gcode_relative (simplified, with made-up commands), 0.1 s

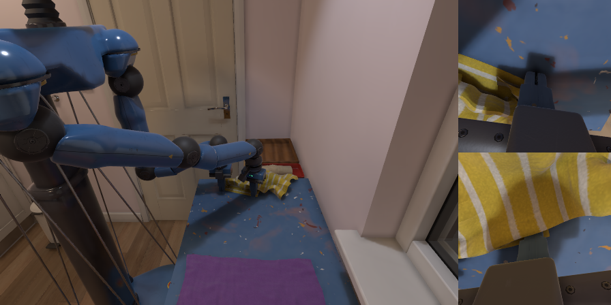R 524 226 834, 1 1 -100, 93 -37 1, 0. L 380 261 834, 0 0 -100, -100 9 0, 2. Base. Camera 494 -612 1504, -7 87 -48, 100 6 -5

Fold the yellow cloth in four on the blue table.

T2 G91 G1 X0.0 Y0.0 Z0.0 A0.0 B0.0 C0.0 S2.8
